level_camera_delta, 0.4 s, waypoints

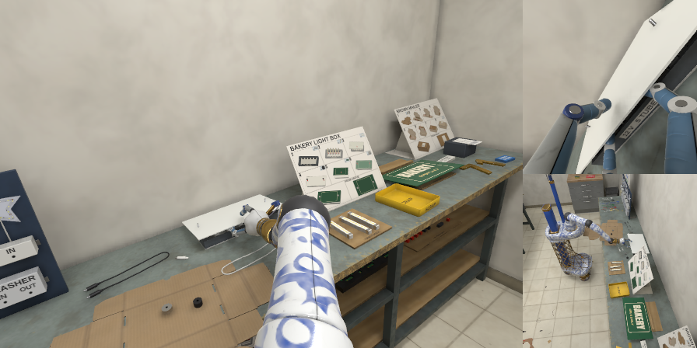R -119 515 922, -51 16 84, 7 99 -15, 61, tips 0 -6 146, 48 27 147, -48 27 146. Base. Camera 594, -4 36 93, 99 10 0

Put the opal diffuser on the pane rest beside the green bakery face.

R490499517501500500497i499500500m503497503 B500500500
